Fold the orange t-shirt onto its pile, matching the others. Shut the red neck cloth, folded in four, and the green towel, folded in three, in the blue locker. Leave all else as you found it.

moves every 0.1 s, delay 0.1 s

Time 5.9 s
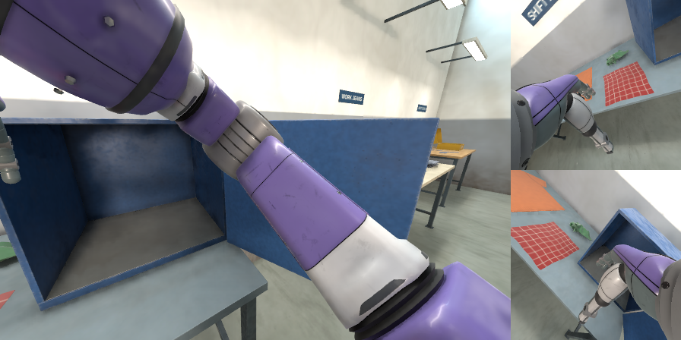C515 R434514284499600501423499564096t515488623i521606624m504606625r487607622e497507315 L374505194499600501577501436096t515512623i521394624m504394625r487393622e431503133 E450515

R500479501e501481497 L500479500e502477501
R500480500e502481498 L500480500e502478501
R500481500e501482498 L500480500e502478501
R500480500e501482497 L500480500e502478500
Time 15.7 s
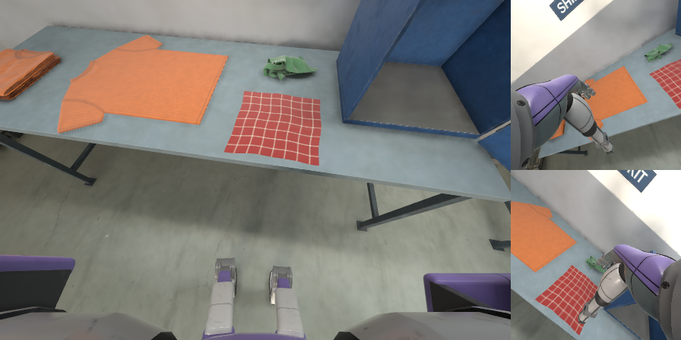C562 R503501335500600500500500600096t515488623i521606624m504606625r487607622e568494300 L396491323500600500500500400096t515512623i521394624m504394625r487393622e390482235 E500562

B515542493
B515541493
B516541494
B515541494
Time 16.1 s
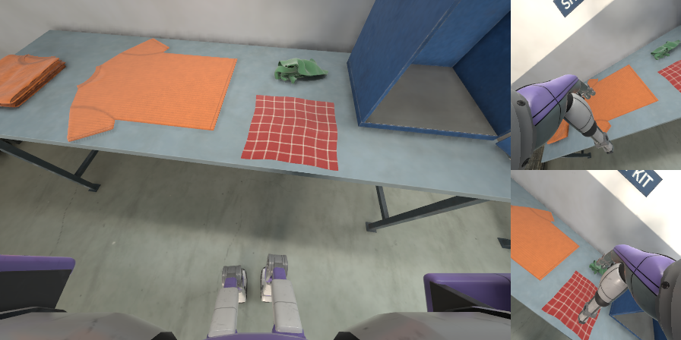C562 R503501335500600500500500600096t515488623i521606624m504606625r487607622e568494300 L396491323500600500500500400096t515512623i521394624m504394625r487393622e390482235 E500562

B515541493
B516542493
B516541493
B515541494
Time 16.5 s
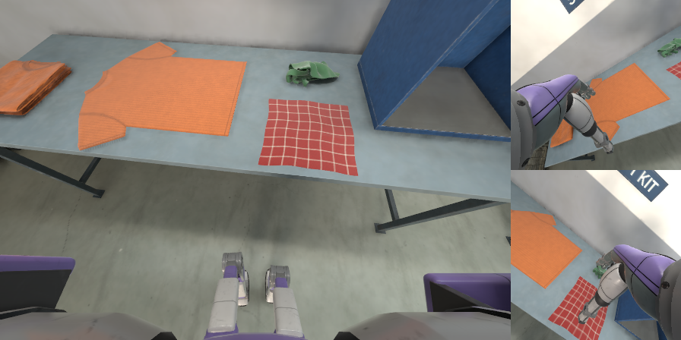C562 R503501335500600500500500600096t515488623i521606624m504606625r487607622e568494300 L396491323500600500500500400096t515512623i521394624m504394625r487393622e390482235 E500562

B514540494
B515540494
B515539493
B514539493
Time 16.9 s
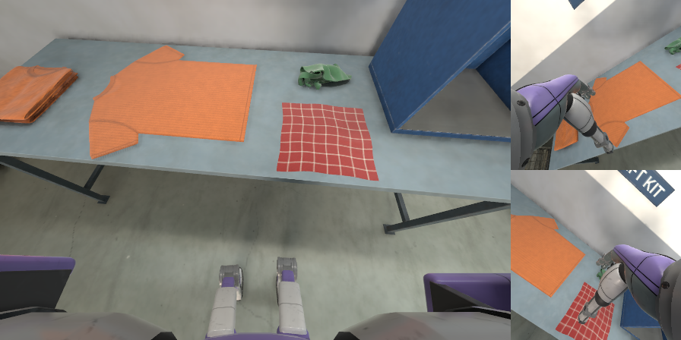C562 R503501335500600500500500600096t515488623i521606624m504606625r487607622e567494300 L396491323500600500500500400096t515512623i521394624m504394625r487393622e390482235 E500562

B514539494
B514538494
B514537494
B514537494
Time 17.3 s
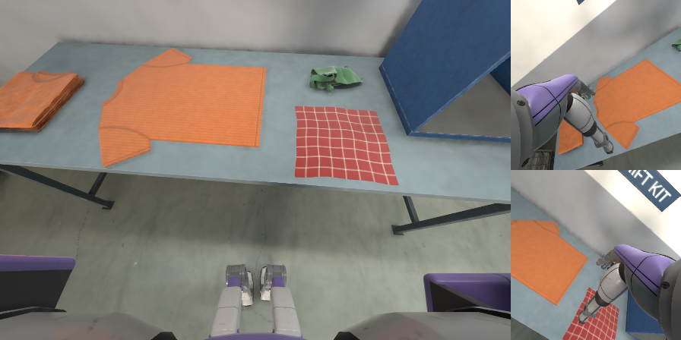C562 R503501335500600500500500600096t515488623i521606624m504606625r487607622e568494300 L396491323500600500500500400096t515512623i521394624m504394625r487393622e390482235 E500562

B513536494
B513536494
B513535495
B513534495
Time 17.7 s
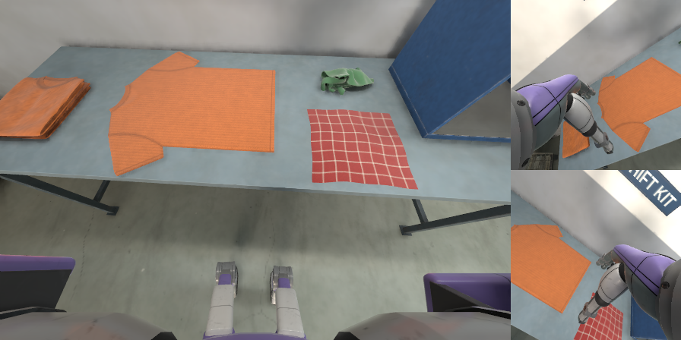C562 R503501335500600500500500600096t515488623i521606624m504606625r487607622e567494300 L396491323500600500500500400096t515512623i521394624m504394625r487393622e390482235 E500562

B513534495
B512533495
B511532495
B511531495
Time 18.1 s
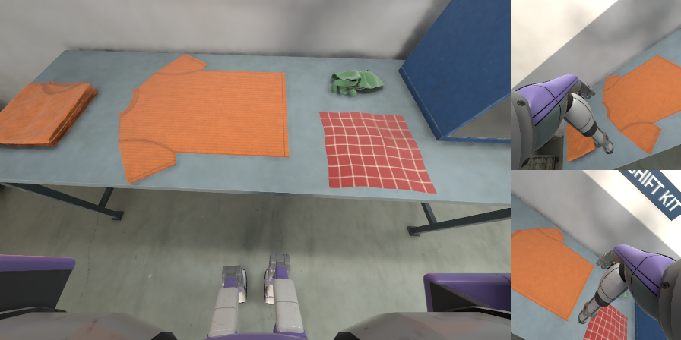C562 R503501335500600500500500600096t515488623i521606624m504606625r487607622e567494300 L396491323500600500500500400096t515512623i521394624m504394625r487393622e389482235 E500562

B511530495
B511528495
B511528495
B510527496
